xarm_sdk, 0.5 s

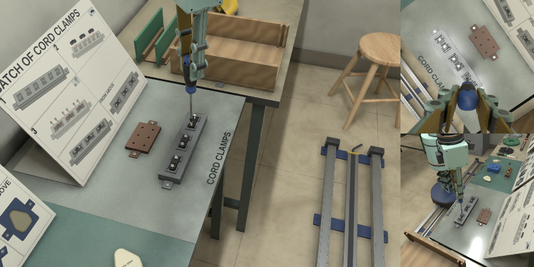R 623 -654 217, 0 0 -100, 73 -68 0, 32. Camera 394 28 726, 21 -67 -71, -96 -29 0
arm.set_servo_cartesian([623.2, -654.1, 217.4, 179.9, 0.0, 46.9])
arm.set_gripper_position(154)

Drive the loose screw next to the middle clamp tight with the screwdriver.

arm.set_servo_cartesian([622.2, -651.8, 212.4, 179.8, 0.0, 24.0])
arm.set_gripper_position(0)
